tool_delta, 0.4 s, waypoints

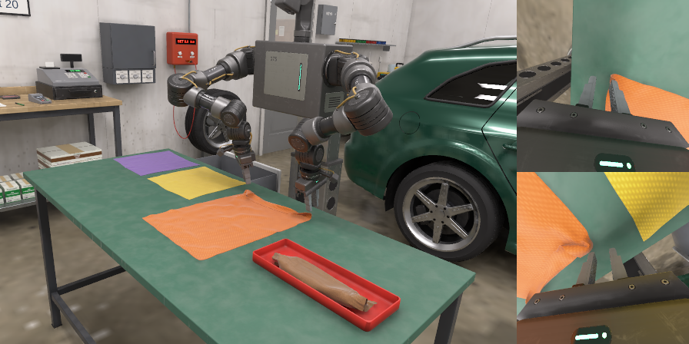R -19 533 1525, 18 97 14, -27 -9 96, 25. L 214 538 1298, 16 96 22, -70 27 -66, 25. Base. Camera 1389, 2 31 95, 100 -5 0

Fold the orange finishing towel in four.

R499499485502500537503 L499502483497500500500 B500500500
